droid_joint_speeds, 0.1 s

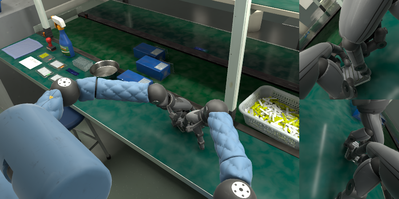R joints 97 -2 -81 43 91 -56 -22, 701 80 21, -1 -2 -100, 45 89 -2, 66, tips 17 -13 122, 28 96 126, 6 44 75, -13 40 66. L joints 108 29 -107 75 70 -46 45, 746 163 4, 2 2 -100, -97 23 -1, 14, tips 17 -25 107, 26 -67 108, 6 -44 75, -13 -40 67. Torso joints 172. Camera 95 -333 807, 54 55 -64, 67 -74 -9

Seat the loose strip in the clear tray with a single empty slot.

[0.00, 0.00, 0.00, 0.00, 0.00, 0.00, 0.00, 0.33, 0.000, 0.000, 0.000, 0.000, 0.000, 0.000, 0.000, 0.000, 0.000, 0.000, 0.000, 0.000, 0.00, 0.01, 0.00, 0.01, -0.01, 0.00, 0.00, 0.85, 0.000, 0.000, 0.000, 0.000, 0.000, 0.000, 0.000, 0.000, 0.000, 0.000, 0.000, 0.000, 0.000]
